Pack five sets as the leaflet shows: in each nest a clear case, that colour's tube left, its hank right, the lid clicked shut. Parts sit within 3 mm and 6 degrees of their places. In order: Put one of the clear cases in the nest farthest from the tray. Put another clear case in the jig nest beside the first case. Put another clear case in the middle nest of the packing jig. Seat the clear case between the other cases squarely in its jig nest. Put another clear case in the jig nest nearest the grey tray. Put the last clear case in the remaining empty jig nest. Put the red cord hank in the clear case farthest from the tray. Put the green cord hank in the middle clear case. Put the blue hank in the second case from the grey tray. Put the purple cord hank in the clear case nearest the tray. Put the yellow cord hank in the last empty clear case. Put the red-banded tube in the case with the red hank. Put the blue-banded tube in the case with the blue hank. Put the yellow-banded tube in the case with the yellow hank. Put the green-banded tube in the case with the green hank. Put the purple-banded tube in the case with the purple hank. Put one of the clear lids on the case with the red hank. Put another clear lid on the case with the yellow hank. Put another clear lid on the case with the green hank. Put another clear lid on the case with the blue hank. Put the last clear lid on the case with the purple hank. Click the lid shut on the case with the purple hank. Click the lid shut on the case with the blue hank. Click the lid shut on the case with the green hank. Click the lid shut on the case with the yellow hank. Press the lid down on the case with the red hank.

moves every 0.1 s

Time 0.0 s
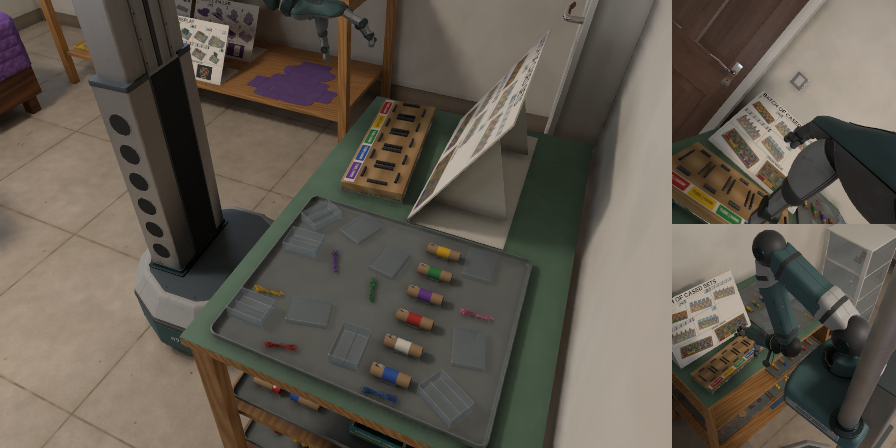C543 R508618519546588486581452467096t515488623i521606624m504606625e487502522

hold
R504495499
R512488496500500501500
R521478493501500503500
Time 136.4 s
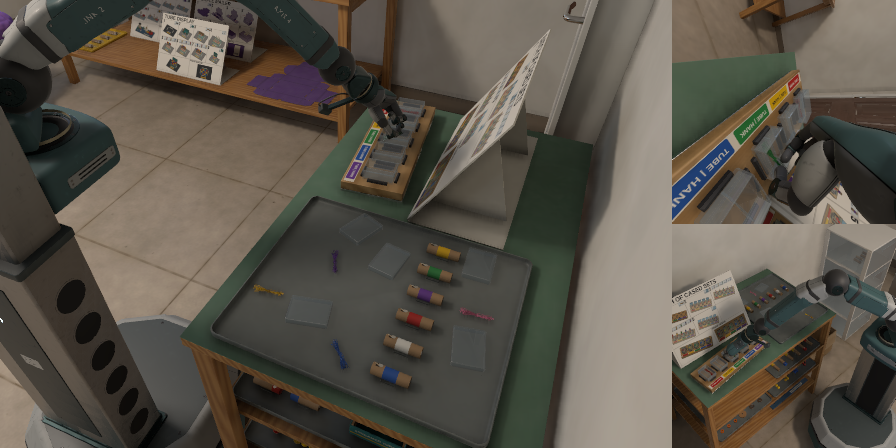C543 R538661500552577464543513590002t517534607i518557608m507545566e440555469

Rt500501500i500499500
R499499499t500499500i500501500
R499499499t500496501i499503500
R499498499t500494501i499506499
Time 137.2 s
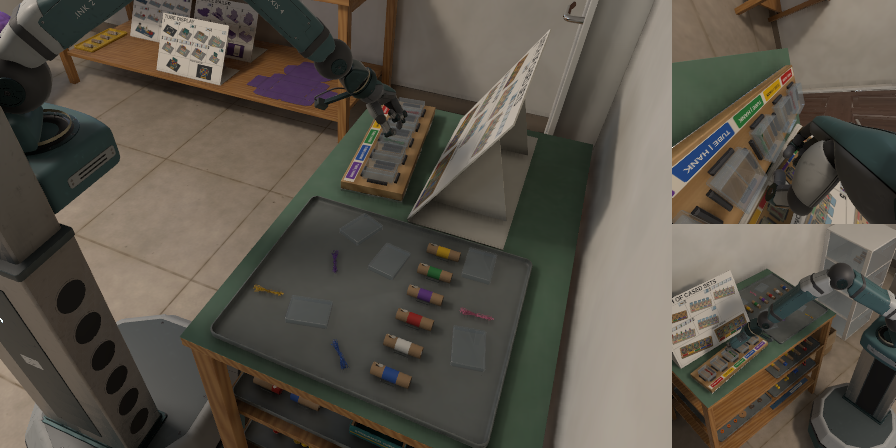C543 R536655491549578462548511587011t517529607i517565608m507544571e438549466

R492490439505515503500m500500503
R491493433506517503500i500499500
R490495432506518503500m499500501
R490497431506519503500
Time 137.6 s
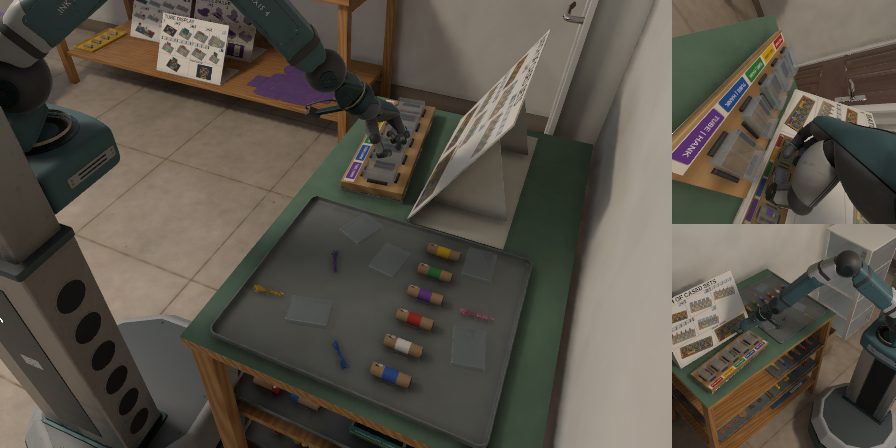C543 R532652465537583459567507574009t517529607i518564608m506543574e435542455

R491499430506519503500m500500501
R491501429506520503500
R491503429507520502500
R490504429507520502500
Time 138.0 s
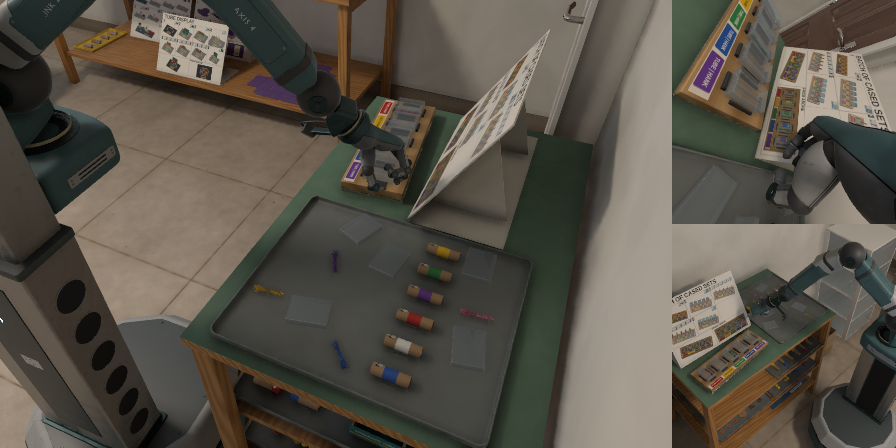C543 R528653437522588459585503553009t517529607i518564608m506543574e434539443

R491505430506520501500
R490507430506520501500
R490510431506520501500
R490513432506519501500
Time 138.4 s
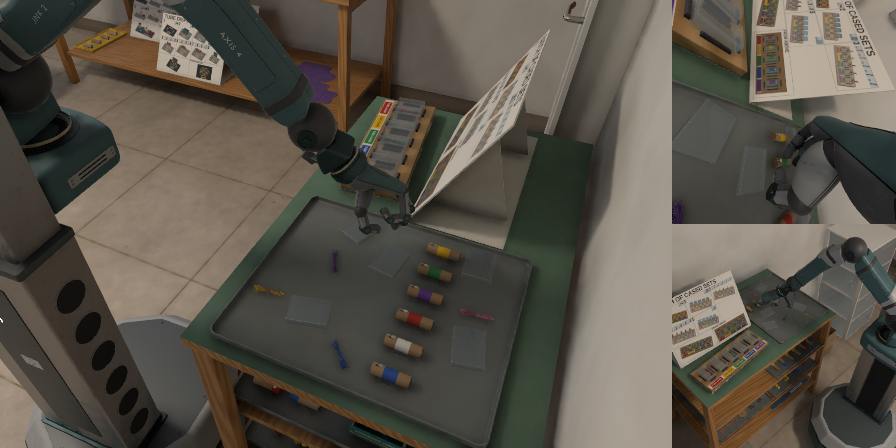C543 R523657410510592463596501527009t517529607i518564608m506543574e433540432

R491517438505517500500
R492518447504514500500
R494517462502509500500
R495514475500505500500
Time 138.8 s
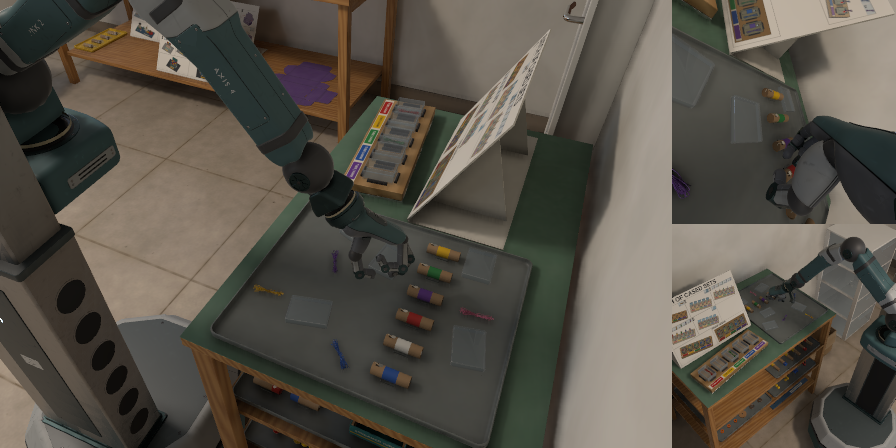C543 R520664392503594466599501510009t517529607i518564608m506543574e435546422

R497508488
R499502495500501499500
R500500499
R500500500500500500500
B500500499
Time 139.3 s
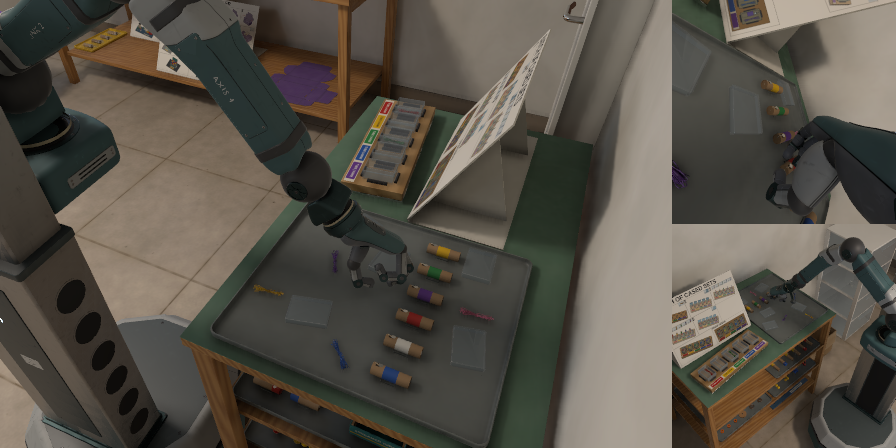C543 R520665390503594466600500509009t517529607i518564608m506543574e436547420

B500500489
B500500471
R499500499 B500500453
B500500442
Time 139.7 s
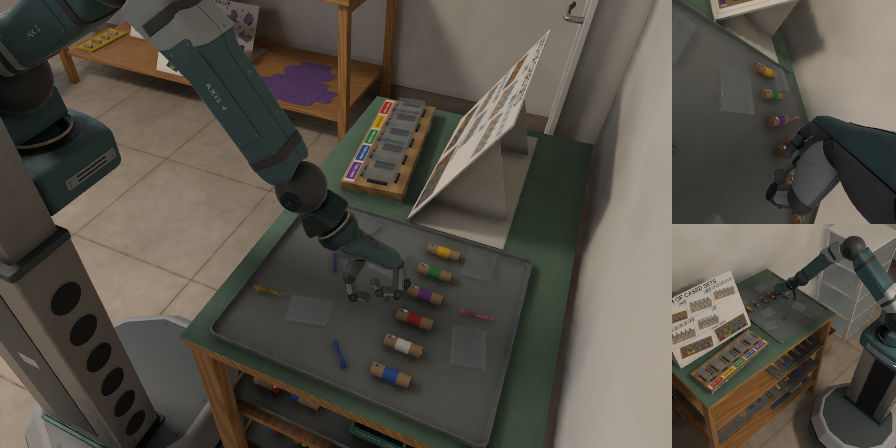C543 R517665379501594466600500502009t517529607i518564608m506543574e435547415

R500500499 B500500442
B500500450
R500500500 B500500468
R500500501 B497500490
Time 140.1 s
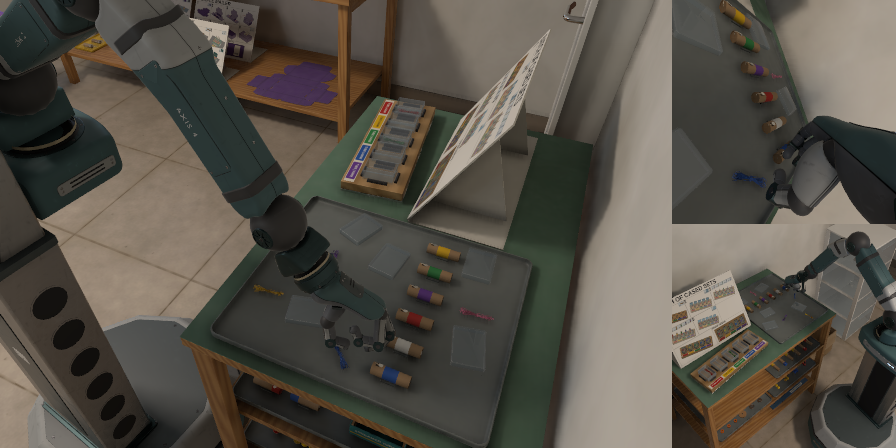C543 R508665358496594466599500488009t517529607i518564608m506543574e433547405

R500500502 B487500511
B471499528
R499499499 B456498539
R499499499 B449498545
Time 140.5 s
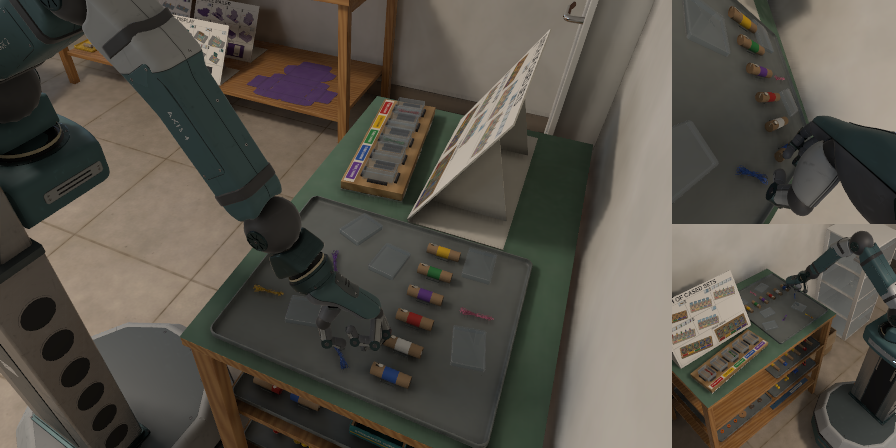C543 R507665359498594466600500494009t517529607i518564608m506543574e428547401

B450498542
B459499535
B474499522
hold
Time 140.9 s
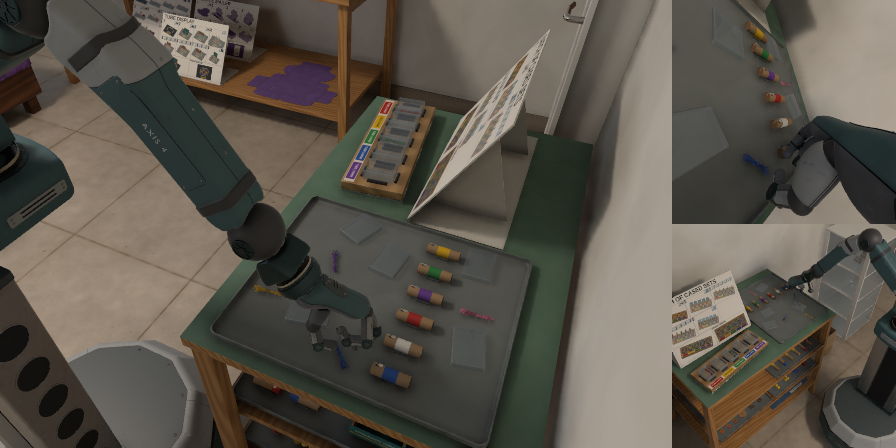C543 R504665359502594466600500504009t517529607i518564608m506543574e422547393

R501500501
hold
hold
hold
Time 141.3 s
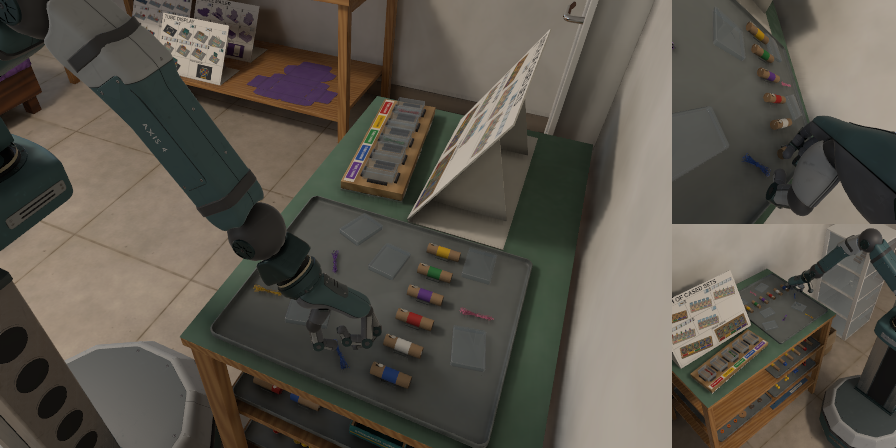C543 R504665359501594466600500504009t517529607i518564608m506543574e422547393

hold
hold
hold
hold
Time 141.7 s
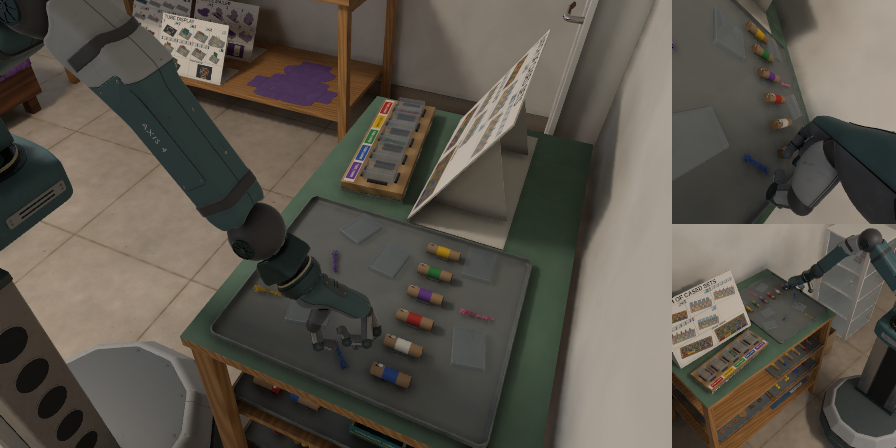C543 R504665359501594466600500504009t517529607i518564608m506543574e422547393

hold
hold
R499510499
R499519498
R499523498
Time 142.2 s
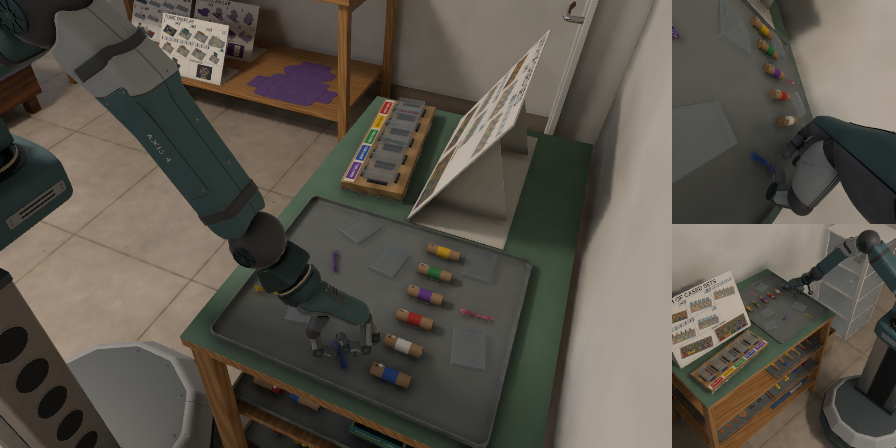C543 R504670359501594466600500504009t517529607i518564608m506543574e423549392

R500519499
R500511500
hold
hold
Rt500505500i500495500
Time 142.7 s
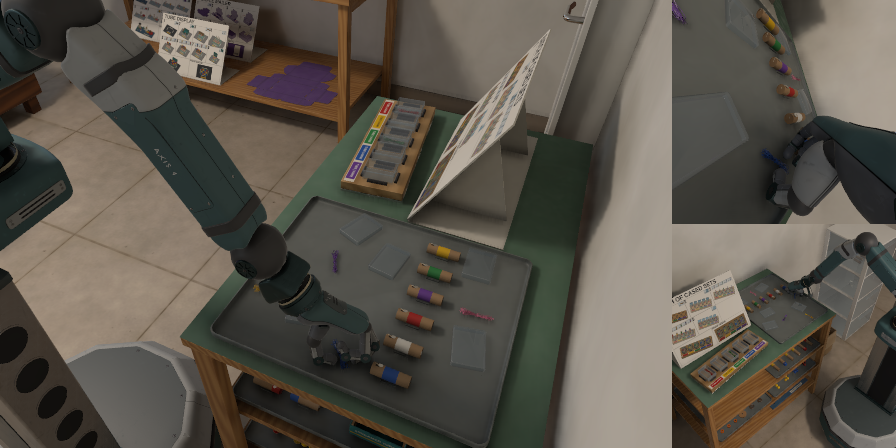C543 R504674358501594466600500504009t517530607i518564608m506543574e425553392

hold
hold
R499501500t500502500i500495500
hold
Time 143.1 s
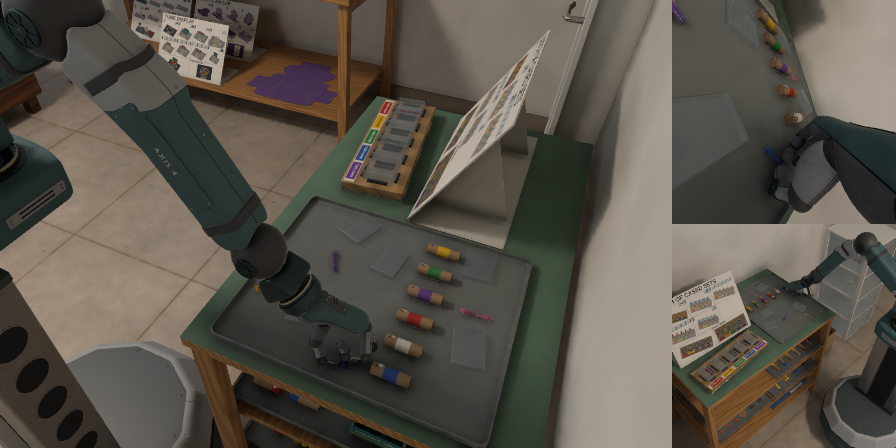C543 R504674359501594466600500504002t517535607i518559608m507543574e425553392

Rt500502500i500495500
Rt500502500i500497500
Rt500500499i500498499
Rt501502497i501496497m500500498
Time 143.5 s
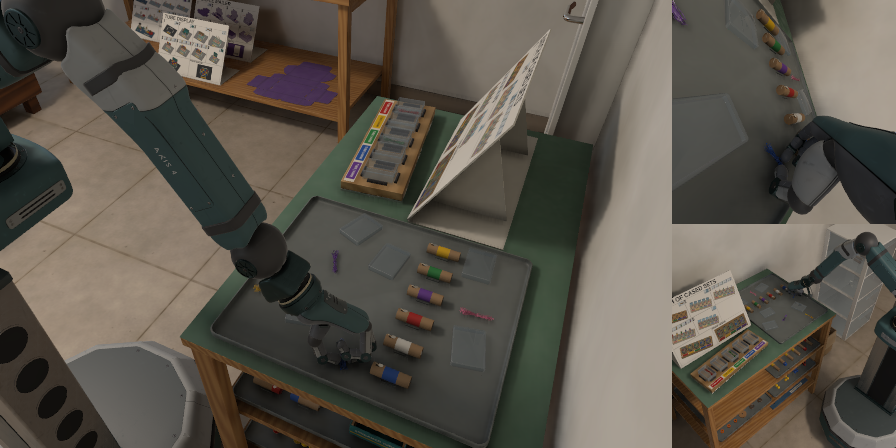C543 R504674359501594466600500504001t517535607i518558608m507543574e425553392

Rt501504496i501494496m500500497
R499500500t501505497i501495497m500500497
R499496500t501506498i501494498m500500497
R500491500m500500497
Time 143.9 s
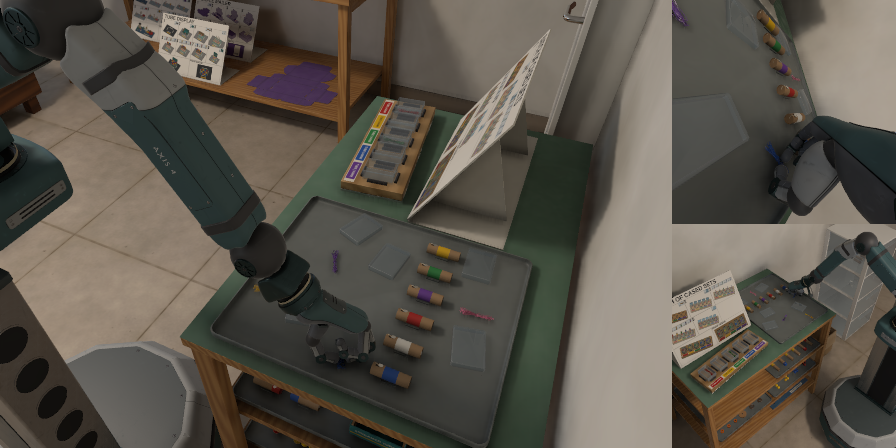C543 R504673359501594466600500504001t518534606i518557608m507544570e425552392

R501484500t500504498i501496498m500500497
R500480500t500502499i501498499m500500497
R500480500m500500497
R500484500m500501498
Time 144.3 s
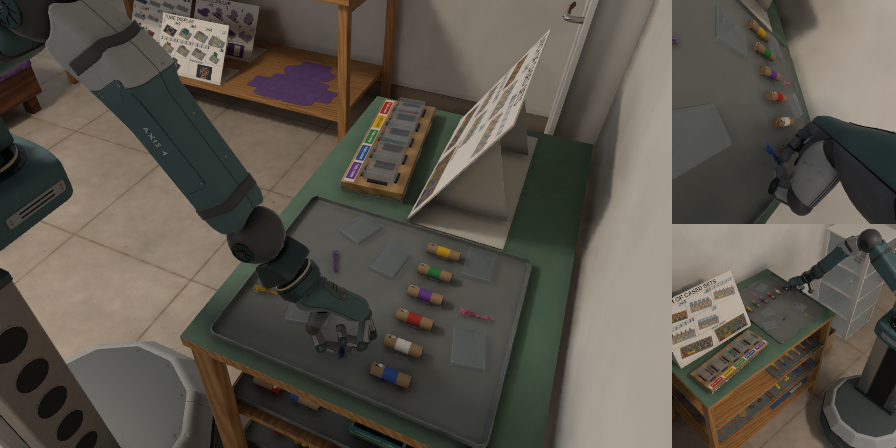C543 R504666359502594466600500504001t518534606i519557608m507544566e422548393

R500491500t500503499i500497499
hold
hold
hold
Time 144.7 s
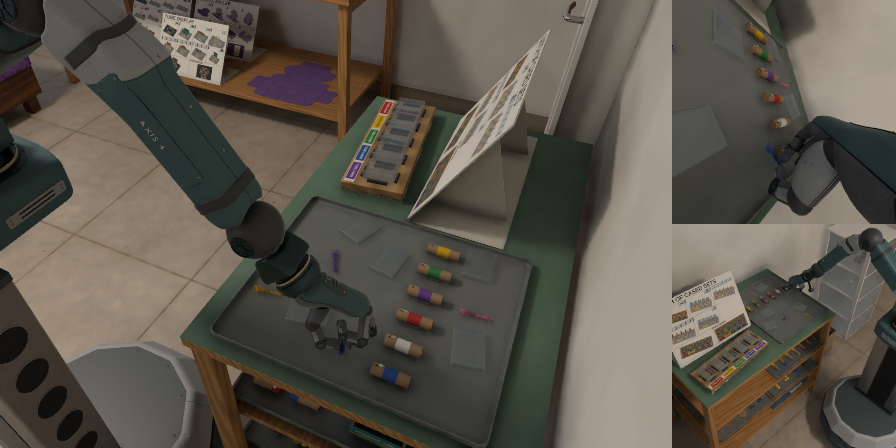C543 R504664359501594466600500504002t518534607i519557608m507544566e421546393

R502492509500498500500
R505484521499495500500
R508479538497490499500
R510481550496486499500
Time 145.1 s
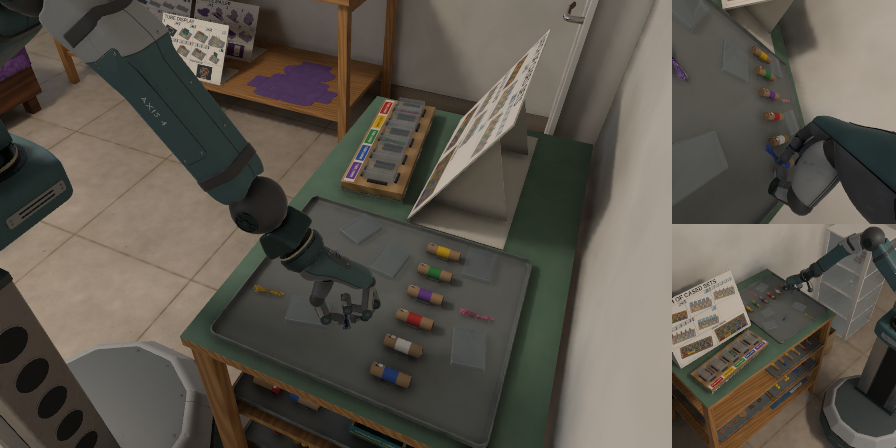C543 R506658369505593464599500514002t518534607i519557608m507544566e420543397

R513482560494483498500
R514485564494482498500
R514489567493481497500
R515491568493480497500t500504498i501496498
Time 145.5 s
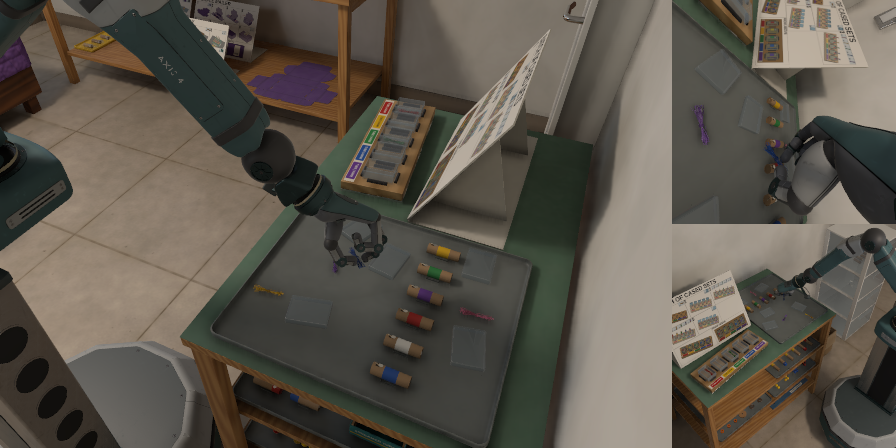C543 R512652394519589458592499539002t518534607i519557608m507544566e419538409

R515494568493480497500m500500499
R515495568493480496500t500505497i501495497
R514496568493481496500t500506497m500500498
R514497568493481495500i501494497
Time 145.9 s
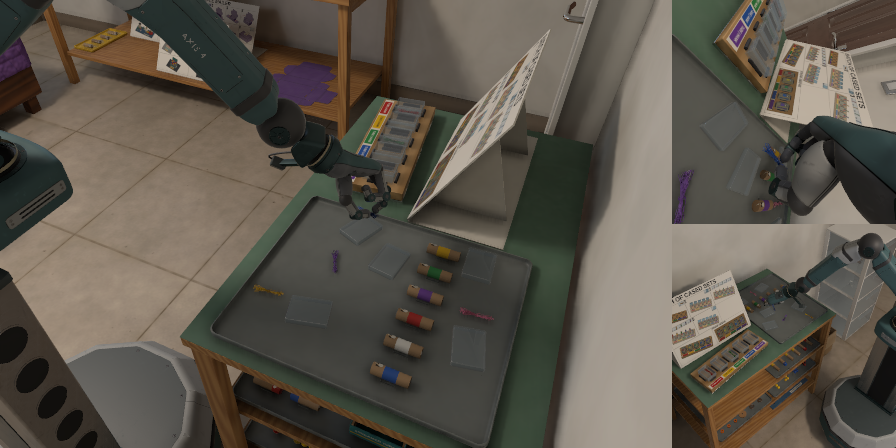C543 R519650421535583456578500563001t517534607i519557608m507545564e420539420

R514499569493481495500t501507497i501494496
R514501568493482495500m500501499
R513502568494482495500
R513503568494483494500
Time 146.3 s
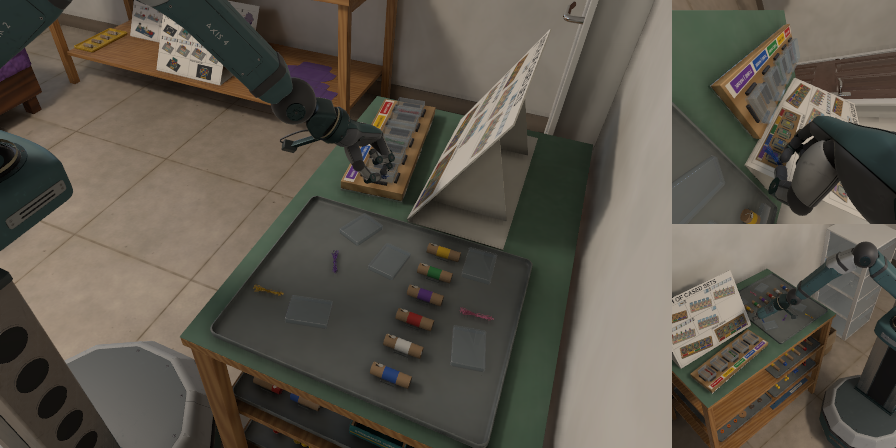C543 R525650448552575459560502580002t518534607i519557608m507545563e423543431

R514504568494484494500
R514506567494485494500
R512507561495486495500
R510508553497489495500
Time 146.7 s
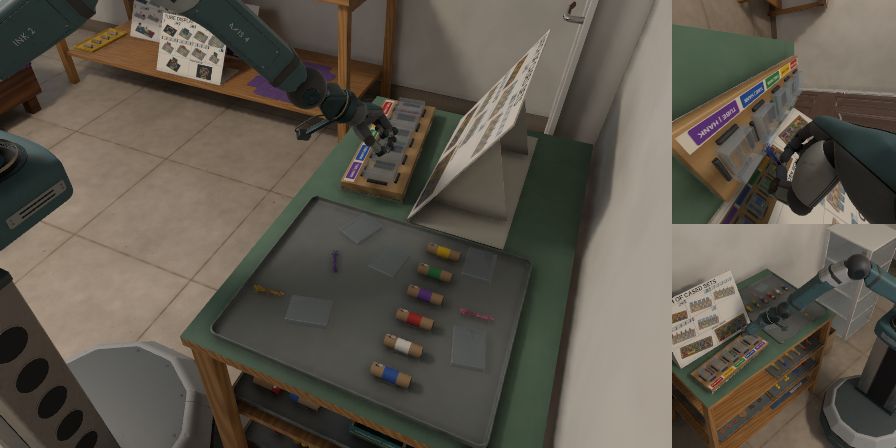C543 R531652473565568465542506590002t518534607i519557608m507545563e426551442

R507507538498493497500
R504506523499496498500
R502503512500498499500t501506497i501494497
R500502507t500504498i500496498
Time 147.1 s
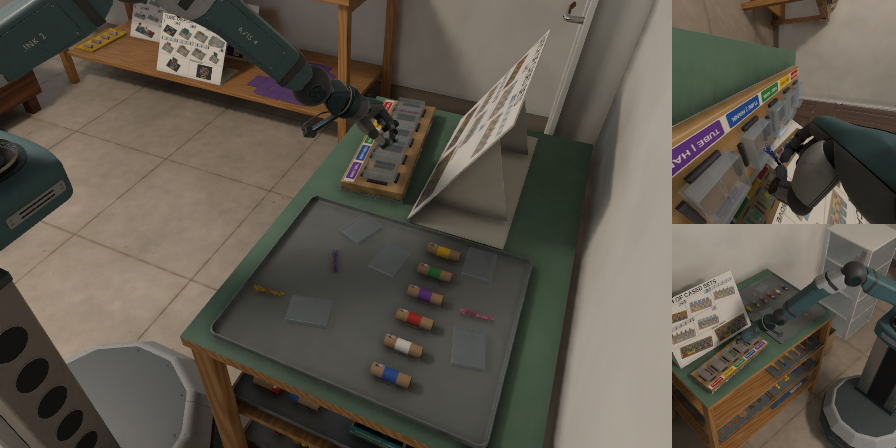C543 R533654482568566468538506593002t518534607i519557608m507545563e428556446

R500501504t500503499i500497499m500499501
Rm500499502
R500500501
Rt500503498m500500502
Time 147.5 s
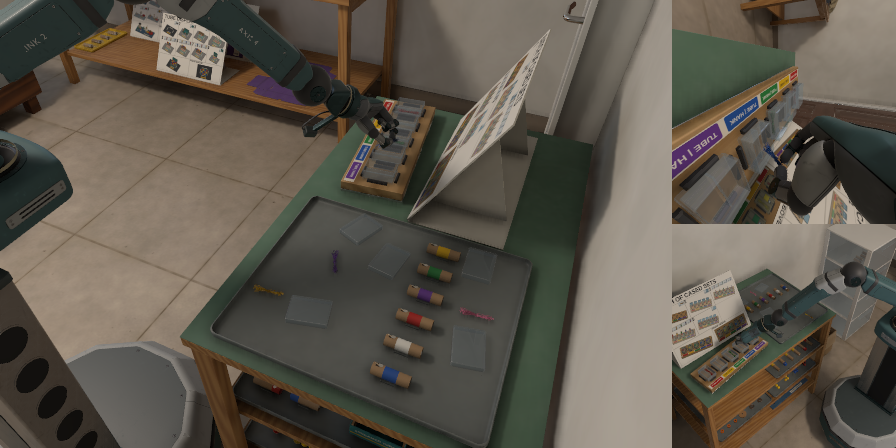C543 R533654483568566469537505593002t518534607i519557608m507544565e428557447

hold
hold
hold
hold
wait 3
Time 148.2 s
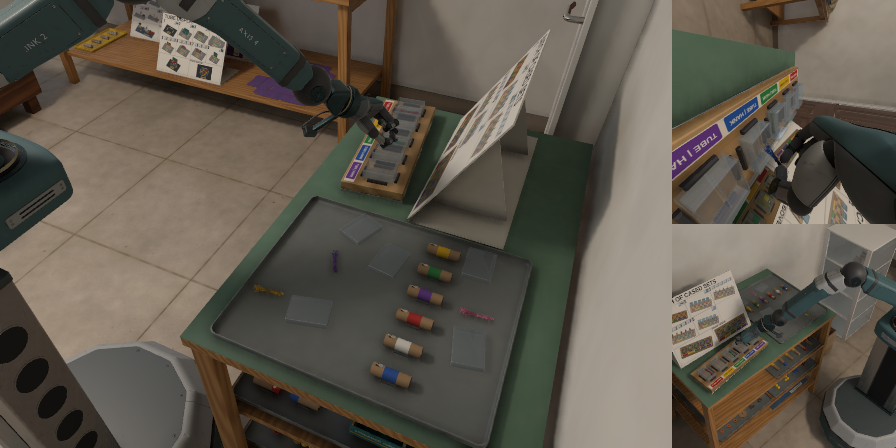C543 R533654483568566469537505593002t518534607i519557608m507545566e428557447

R500506501500500501500
R500511502499500503500
R500514502
R499512501500500501500
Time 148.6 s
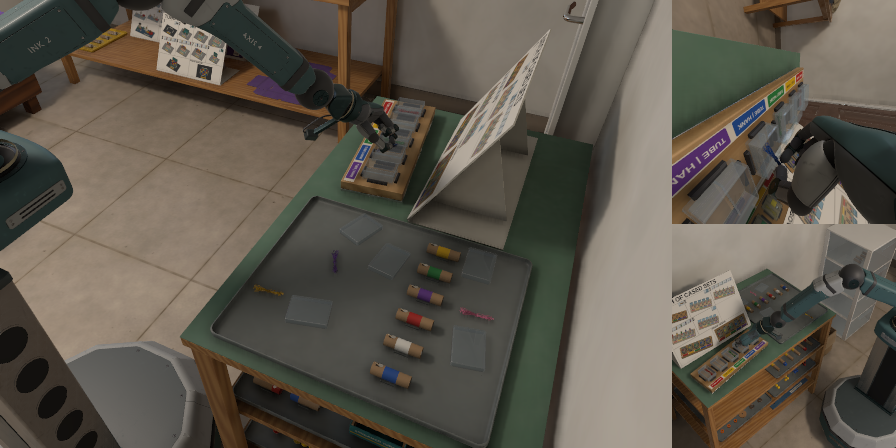C543 R533659483566568468537507593002t518534607i519557608m507545566e429559447

R498510501
R498508501
hold
R499502500
